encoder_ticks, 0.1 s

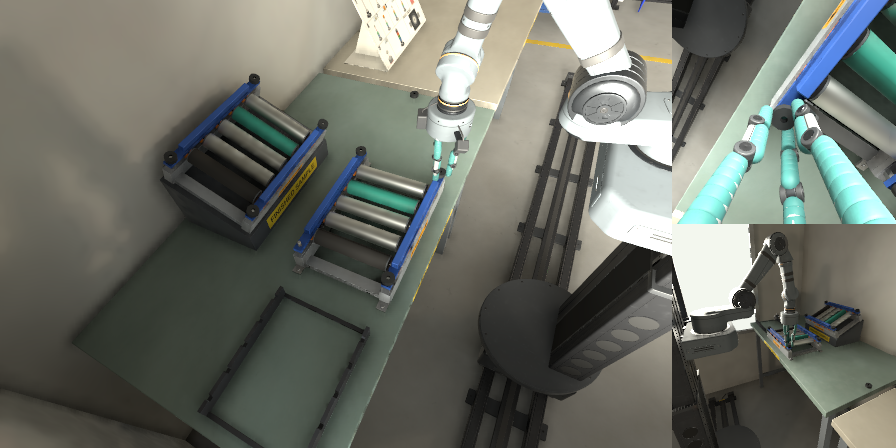R joints -14 13 31 138 -4 13 11, 466 42 94, -1 0 -100, 22 98 0, 27. Torso joints 865. Base. Camera 333 738 799, 34 -49 -80, -88 -46 -10
1890,2192,2396,3623,2004,2197,2176,27,865,0,0,2048

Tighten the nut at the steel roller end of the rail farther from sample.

1838,2274,2397,3619,1999,2194,2465,20,865,0,0,2048
